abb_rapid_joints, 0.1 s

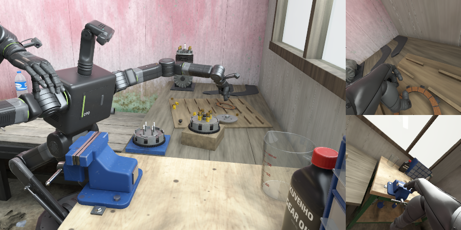R joints 140 90 -52 126 -80 103 -144, 329 -376 303, 35 0 -94, 94 1 35, 96, tips 15 -12 123, 21 106 124, 4 106 125, -13 107 122, -28 104 102. L joints 128 70 -115 69 56 -85 99, 535 688 43, 15 10 -98, 13 -99 -8, 18, tips 17 -24 106, 17 -70 107, 6 -43 75, -10 -40 66, -21 -39 59. Torso joints 125. Base. Camera 1056 -906 541, -46 82 -34, 87 50 2
T_ROB_R: MoveAbsJ [140.2,90.5,-52.2,125.8,-80.3,102.6,-143.8], vmax, fine, tool0;
T_ROB_R: g_MoveTo 96.0;
T_ROB_R: Set_thumb [14.9,-12.0,123.1];
T_ROB_R: Set_index [21.1,105.6,124.2];
T_ROB_R: Set_middle [3.9,106.3,125.3];
T_ROB_R: Set_ring [-12.5,106.7,121.6];
T_ROB_R: Set_little [-28.2,104.4,102.2];
T_ROB_L: MoveAbsJ [127.6,70.4,-115.4,68.8,55.9,-84.8,99.2], vmax, fine, tool0;
T_ROB_L: g_MoveTo 17.8;
T_ROB_L: Set_thumb [17.4,-23.6,106.4];
T_ROB_L: Set_index [17.0,-69.6,107.3];
T_ROB_L: Set_middle [6.3,-43.4,74.6];
T_ROB_L: Set_ring [-9.8,-40.4,65.9];
T_ROB_L: Set_little [-21.4,-39.1,59.4];
Set_torso [125.2];
Set_base [0.0,0.0,0.0];

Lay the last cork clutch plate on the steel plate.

T_ROB_L: MoveAbsJ [128.3,68.5,-117.5,65.7,59.1,-84.8,97.0], vmax, fine, tool0;
T_ROB_L: g_MoveTo 17.5;
T_ROB_L: Set_thumb [17.3,-23.5,106.5];
T_ROB_L: Set_index [16.8,-69.6,107.3];
T_ROB_L: Set_middle [6.3,-43.4,74.7];
T_ROB_L: Set_ring [-10.0,-40.4,66.6];
T_ROB_L: Set_little [-20.6,-39.4,58.8];
